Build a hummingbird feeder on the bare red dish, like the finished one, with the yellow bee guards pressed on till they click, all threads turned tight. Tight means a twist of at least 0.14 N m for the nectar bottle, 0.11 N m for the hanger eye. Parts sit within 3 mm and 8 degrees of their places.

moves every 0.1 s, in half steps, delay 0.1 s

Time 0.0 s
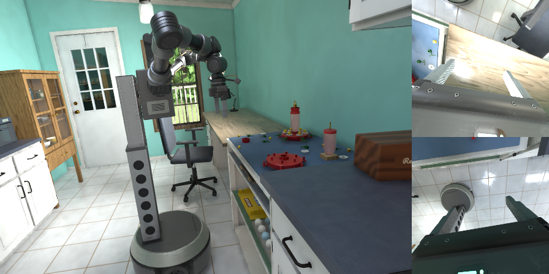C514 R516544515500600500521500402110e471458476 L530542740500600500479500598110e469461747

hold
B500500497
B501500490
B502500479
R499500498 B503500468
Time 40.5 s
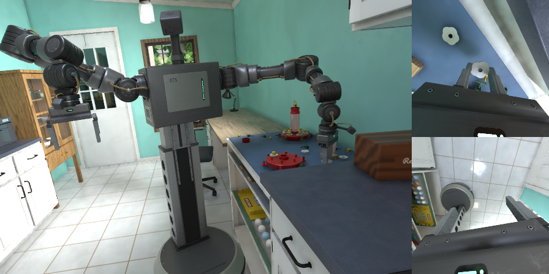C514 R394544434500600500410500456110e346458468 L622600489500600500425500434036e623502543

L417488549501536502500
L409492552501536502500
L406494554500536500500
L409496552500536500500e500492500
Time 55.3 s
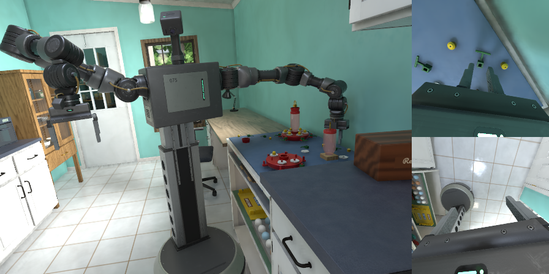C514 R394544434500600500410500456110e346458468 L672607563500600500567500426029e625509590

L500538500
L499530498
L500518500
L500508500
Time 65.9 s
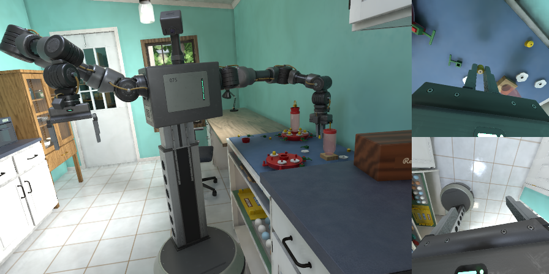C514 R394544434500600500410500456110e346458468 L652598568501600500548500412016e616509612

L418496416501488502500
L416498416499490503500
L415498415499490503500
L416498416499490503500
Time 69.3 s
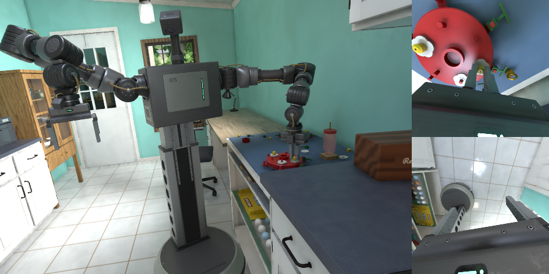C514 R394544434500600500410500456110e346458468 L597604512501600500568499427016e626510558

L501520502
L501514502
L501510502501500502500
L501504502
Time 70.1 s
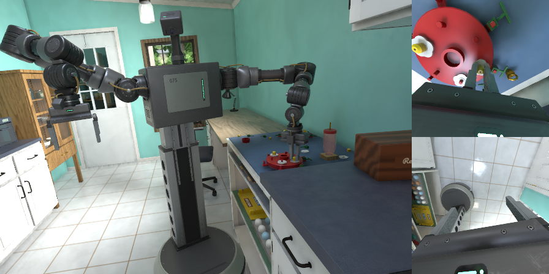C514 R394544434500600500410500456110e346458469 L598604512500600500568500427016e626509558

hold
hold
hold
L500500500
L500502500500500500512
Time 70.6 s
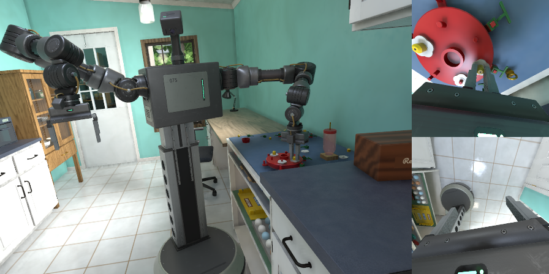C514 R394544434500600500410500456110e346458469 L598604512500600500568500427016e626509558

L498502501
hold
hold
L500498500
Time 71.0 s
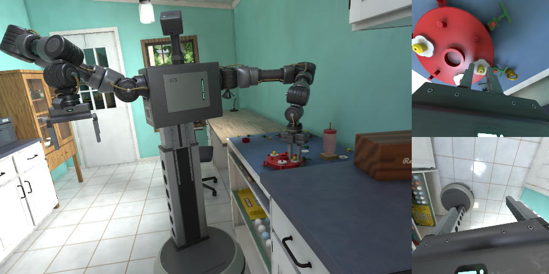C514 R394544434500600500410500456110e346458469 L597604512500600500568499427028e626509558

L503482501500498500500
L506464499500496500524
L530454500500486500500
L558456499501476502500
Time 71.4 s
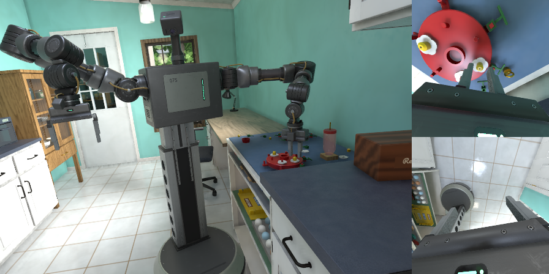C514 R394544434500600500410500456110e346458469 L599599512500600499570499428039e626507559

L582470499501470502500
L596484500500466500500
L605496501502466499500
L606502498500470500500e497494508
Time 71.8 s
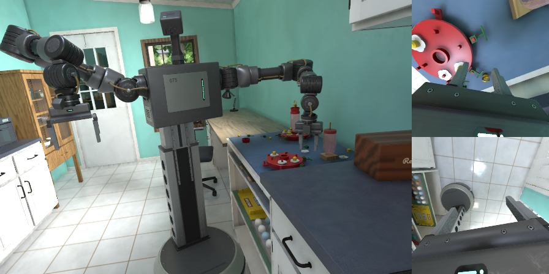C514 R394544434500600500410500456110e346458469 L616594512500600500584500445052e627505567

L608506497499470498500
L610506496499470498500
L608506499501470497500
L610506498501470497500
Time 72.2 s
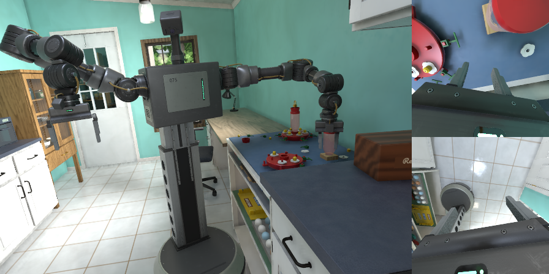C514 R394544434500600500410500456110e346458468 L639595511499600500594501465052e627504567

L610506496499470498500
L605510496499470498500
L595518498499472498500
L580526498502474499500
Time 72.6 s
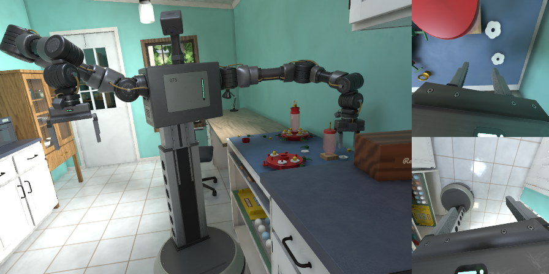C514 R394544434500600500410500456110e346458468 L661596511499600499599501486052e626506559

L560536498502484499500
L540542496
L522538499
L509526501
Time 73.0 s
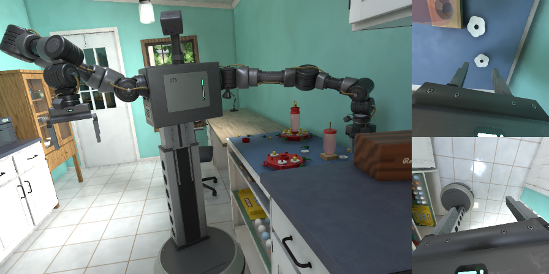C514 R394544434500600500410500456110e346458468 L672603511499600500600501496052e623513543

L500512500
L500504500
hold
hold
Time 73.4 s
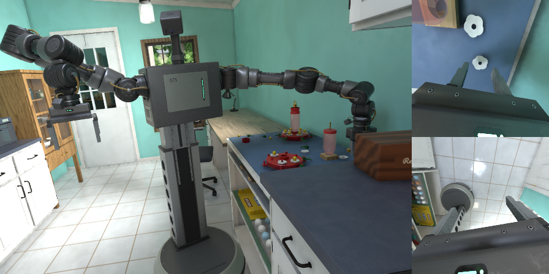C514 R394544434500600500410500456110e346458468 L673606511500600500600500496052e622516540

hold
L499514498500498500500
L499530498500496500500
L499540498500496500500e490526487
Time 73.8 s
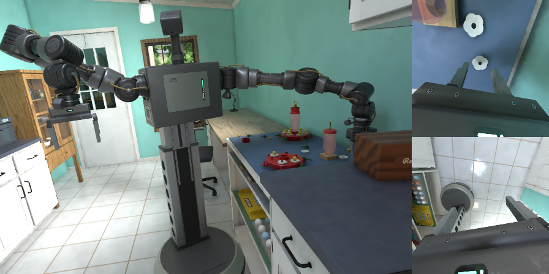C514 R394544434500600500410500456110e346458468 L672608511500600500600500496052e621517539

L501540497
L500532500
L500520500
L500510500
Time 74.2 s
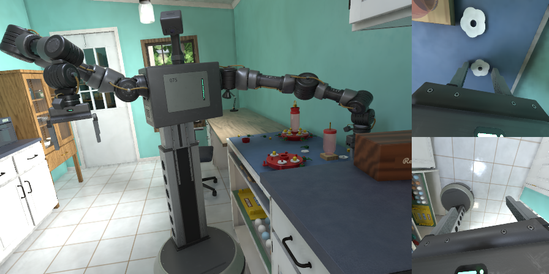C514 R394544434500600500410500456110e346458468 L673615510500600500600500498052e619523536

hold
hold
L500498500500500500480
hold
L500500500
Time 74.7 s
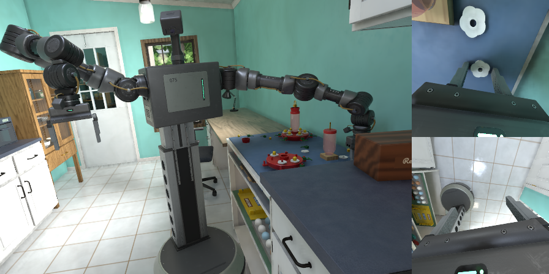C514 R394544434500600500410500456110e346458468 L672616510500600500600500498051e619524535

hold
hold
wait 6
L500482500
L496460502500498500500
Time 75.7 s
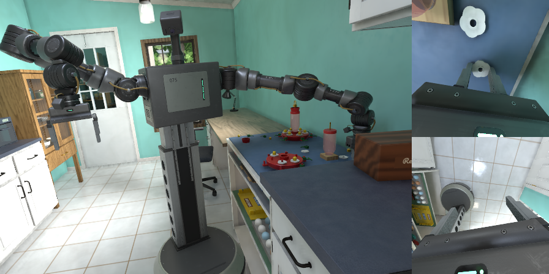C514 R394544434500600500410500456110e346458468 L672616510500600500600500498036e619524535

L485434505500494500500
L469418509500494500500
L449414513500494500500
L429422518500492500500e522438602
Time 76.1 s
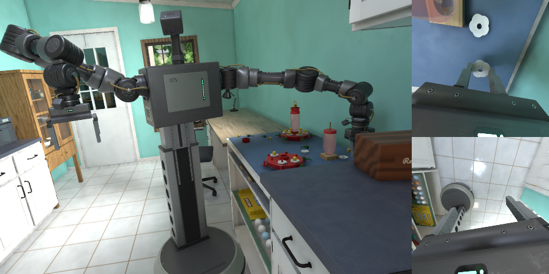C514 R394544434500600500410500456110e346458468 L670604511500600500600500501036e624513546

L415438519500492500500e512442593
L403454522501494502500e506458580
L397470523502494504500e502478571
L395480524502492504500e500486555
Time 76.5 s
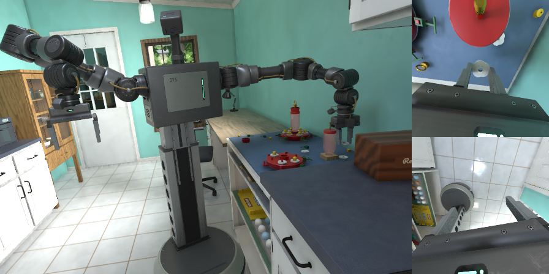C514 R394544434500600500410500456110e346458468 L653590515501600500600499506036e627502566

L393492524501492502500e497492545
L393502524501492502500e499494538
L394518526502492504500
L397524525502494504500
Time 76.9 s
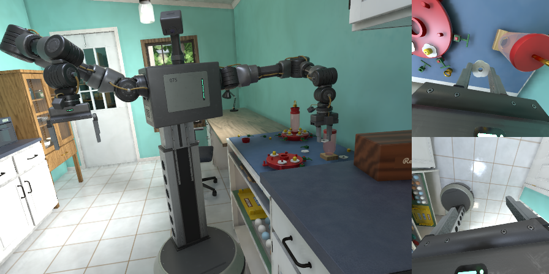C514 R394544434500600500410500456110e346458468 L632588519502600500599499511036e626500577

L403532522501494502500
L411538521501492502500
L428536516
L446534512
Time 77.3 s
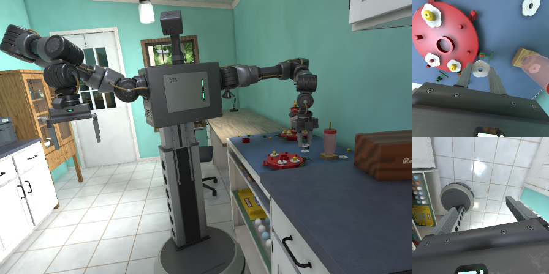C514 R394544434500600500410500456110e346458469 L612594524501600500599499516036e626503578

L468528507
L486522504
L496514502
L500508500
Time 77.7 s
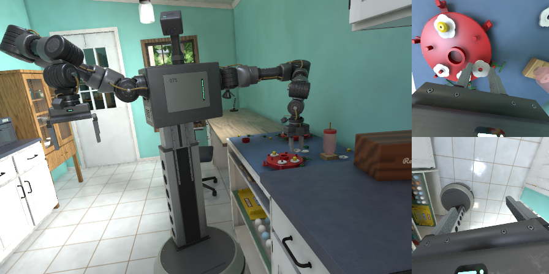C514 R394544434500600500410500456110e346458469 L604600525500600500599500517036e627505575

L500506500
hold
hold
L500500500
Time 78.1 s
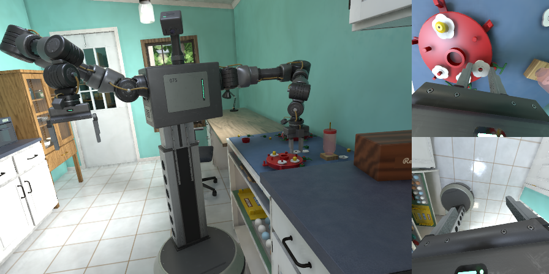C514 R394544434500600500410500456110e346458469 L604601525500600500599500517036e627506575

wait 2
L500502500
L502502499
L502506499
L502508499
L500510500
